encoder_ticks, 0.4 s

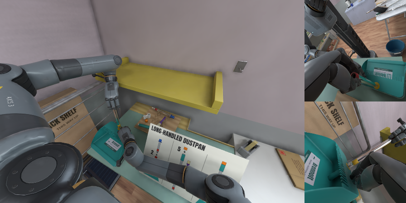R joints 57 -12 -99 59 -36 -38 90, 404 390 917, 54 36 -76, 25 79 56, 0, tips 14 48 120, 24 52 125, 6 54 126, -13 47 121. L joints 76 100 -79 95 130 -103 -126, 427 464 1110, 8 6 -99, 75 65 10, 9, tips 17 -36 123, 25 -62 124, 6 -61 125, -13 -57 121. Torso joints 737. Head 29 38. Camera 123 40 1505, 69 38 -61, 48 -88 0
2693,1909,923,2716,1643,1613,3069,0,14,48,120,24,52,125,6,54,126,-13,47,121,2914,3183,1147,3131,3526,881,609,9,17,-36,123,25,-62,124,6,-61,125,-13,-57,121,737,2377,2481

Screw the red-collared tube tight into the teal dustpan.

2690,1900,917,2689,1642,1628,3078,0,18,46,121,23,45,122,6,47,123,-13,47,121,2903,3150,1169,3190,3397,790,336,0,22,-73,103,23,-39,114,6,-47,118,-13,-57,121,736,2376,2481
